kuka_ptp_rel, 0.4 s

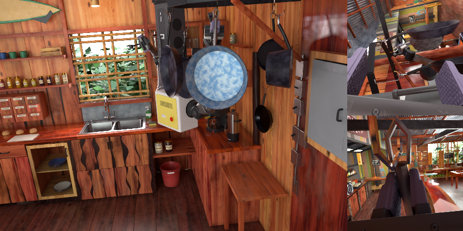R joints 4 121 120 63 146 49 -38, -243 -695 1342, -54 -72 44, -77 64 9, 16. L joints 154 29 -28 101 -32 36 -73, -167 111 1245, -54 -84 -3, 32 -18 -93, 94. Torso joints 640. Base. Camera -1238 -1715 1352, 55 78 -30, 80 -59 -7

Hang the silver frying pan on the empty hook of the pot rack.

R: PTP_REL {A1 -2.55, A2 -5.08, A3 -0.48, A4 9.35, A5 2.63, A6 4.57, A7 -1.03}
R: GRIP(0.0)
